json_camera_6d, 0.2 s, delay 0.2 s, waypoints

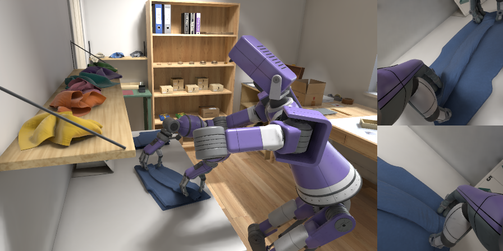R -176 200 1311, -4 95 32, -85 13 -51, 48, tips 15 15 124, 21 78 125, 4 78 125, -13 79 121. L 18 270 1123, -5 95 32, 98 -2 21, 48, tips 15 -15 124, 21 -78 125, 4 -78 126, -12 -78 121. Base. Camera 1460, 2 -94 -33
{"right": {"position": [-0.176, 0.200, 1.311], "rotation": [0.520, 0.293, -0.803, -0.853, 0.129, -0.505], "gripper": 0.048, "thumb": [0.015, 0.015, 0.124], "index": [0.021, 0.078, 0.125], "middle": [0.004, 0.078, 0.125], "ring": [-0.013, 0.079, 0.121]}, "left": {"position": [0.018, 0.270, 1.123], "rotation": [-0.204, -0.325, 0.923, 0.978, -0.023, 0.208], "gripper": 0.048, "thumb": [0.015, -0.015, 0.124], "index": [0.021, -0.078, 0.125], "middle": [0.004, -0.078, 0.126], "ring": [-0.012, -0.078, 0.121]}, "base": [0.000, 0.000, 0.000]}

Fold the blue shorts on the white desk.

{"right": {"position": [-0.144, 0.194, 1.328], "rotation": [0.518, 0.293, -0.804, -0.854, 0.132, -0.503], "gripper": 0.048, "thumb": [0.015, 0.015, 0.125], "index": [0.021, 0.079, 0.125], "middle": [0.004, 0.078, 0.125], "ring": [-0.013, 0.078, 0.121]}, "left": {"position": [0.044, 0.264, 1.143], "rotation": [-0.197, -0.327, 0.924, 0.979, -0.023, 0.201], "gripper": 0.048, "thumb": [0.015, -0.015, 0.124], "index": [0.021, -0.079, 0.125], "middle": [0.004, -0.078, 0.125], "ring": [-0.013, -0.078, 0.122]}, "base": [0.000, 0.000, 0.000]}
